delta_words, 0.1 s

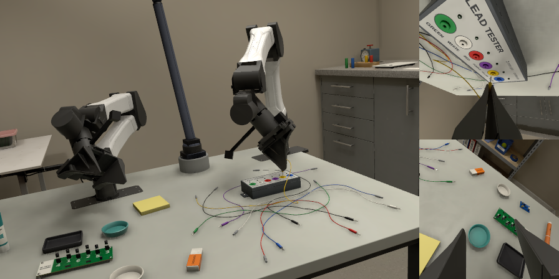R -255 249 814, 39 53 -75, -49 -57 -66, 75. L 156 315 941, 57 79 -23, 34 3 94, 4. Camera 375, -3 23 97, 99 11 0

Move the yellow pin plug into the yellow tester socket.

L down 3 tipaway 1 close 4
